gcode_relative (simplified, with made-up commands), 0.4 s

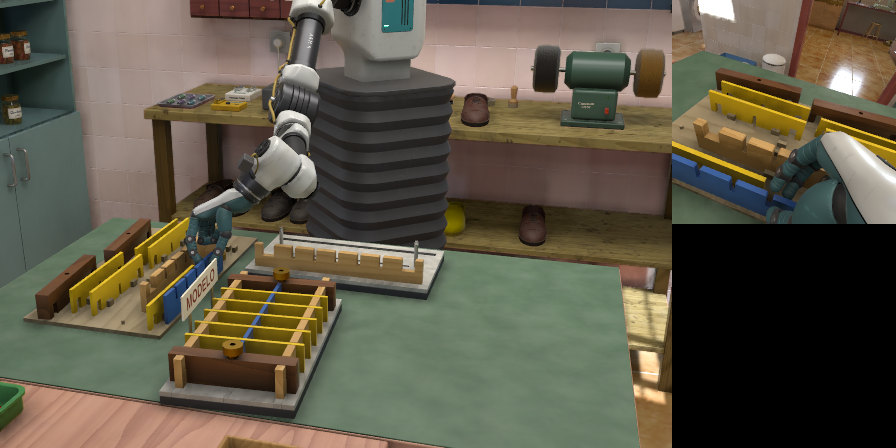R 478 -624 58, 34 -28 -90, -64 -77 0, 13, tips 15 33 125, 23 61 125, 6 61 125, -10 40 66, -21 39 60. Base. Camera 1878 -1023 640, -85 40 -34, 43 90 0

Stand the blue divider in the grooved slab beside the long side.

G91 G1 X0.0 Y0.0 Z0.0 A0.0 B0.0 C0.0 S2.3
M100 (thumb) 0.1 6.0 0.0
M100 (index) 0.2 -4.9 0.4
M100 (middle) 0.0 -4.2 0.3
